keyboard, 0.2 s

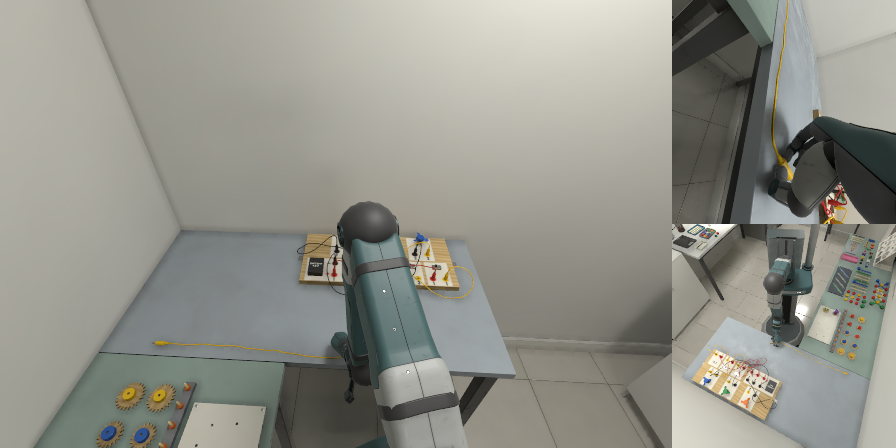R 47 873 481, 35 86 37, -72 0 69, 1, tips 18 34 105, 18 58 107, 6 43 70. Base. Camera 873, 0 63 77, 100 0 0

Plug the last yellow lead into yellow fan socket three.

> x1 thumb 1 7 -3 index 2 -6 -3 middle 0 0 -4
